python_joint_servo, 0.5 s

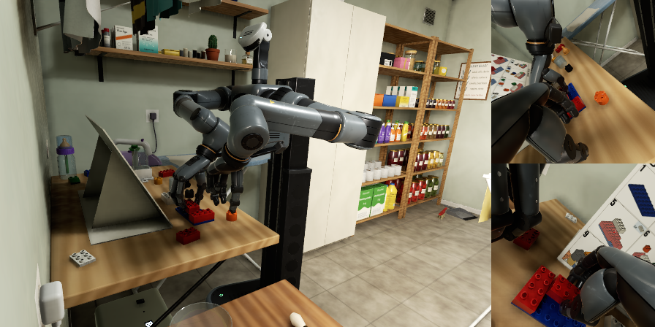R joints 94 -10 -78 68 -129 78 -95, 381 316 42, 0 0 -100, 96 28 0, 25, tips 18 26 124, 25 68 125, 6 67 124, -14 43 57. L joints -45 70 47 118 119 -87 -73, 314 457 89, 1 0 -100, -24 97 0, 43, tips 17 -17 124, 26 -76 125, 6 -76 125, -13 -41 67. Torso joints 674. Base. Camera 512 1093 347, -35 -91 -23, -94 35 5
right.servo_j([1.642, -0.168, -1.368, 1.190, -2.254, 1.360, -1.652])
right.gripper.move(0.025)
right.move_thumb(0.018, 0.026, 0.124)
right.move_index(0.025, 0.068, 0.125)
right.move_middle(0.006, 0.067, 0.124)
right.move_ring(-0.014, 0.043, 0.057)
left.servo_j([-0.784, 1.224, 0.822, 2.054, 2.069, -1.520, -1.279])
left.gripper.move(0.043)
left.move_thumb(0.017, -0.017, 0.124)
left.move_index(0.026, -0.076, 0.125)
left.move_middle(0.006, -0.076, 0.125)
left.move_ring(-0.013, -0.041, 0.067)
torso.move(0.674)
base.move(0.000, 0.000, 0.000)

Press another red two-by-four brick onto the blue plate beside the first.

right.servo_j([1.655, -0.168, -1.407, 1.176, -2.234, 1.302, -1.654])
right.gripper.move(0.010)
right.move_thumb(0.022, 0.059, 0.111)
right.move_index(0.024, 0.051, 0.120)
right.move_middle(0.006, 0.051, 0.117)
right.move_ring(-0.013, 0.043, 0.057)
left.servo_j([-0.784, 1.223, 0.821, 2.054, 2.068, -1.519, -1.281])
left.move_thumb(0.016, -0.016, 0.124)
